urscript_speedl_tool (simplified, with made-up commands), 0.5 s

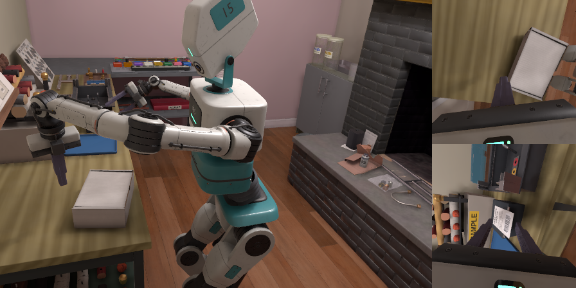R -484 646 1685, -80 53 -29, 50 85 18, 66. L -425 586 913, -1 99 14, 82 -7 57, 0. Base. Camera 1559, 3 43 90, 100 -7 0

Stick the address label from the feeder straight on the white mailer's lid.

right: speedl(in_tool([-0.001, -0.001, 0.006, 0.00, 0.00, 0.00]), a=5)
right: rq_move(255)
left: speedl(in_tool([0.000, 0.000, 0.000, 0.00, 0.00, 0.00]), a=5)
left: rq_move(255)
set_base([0.000, 0.000, 0.000])
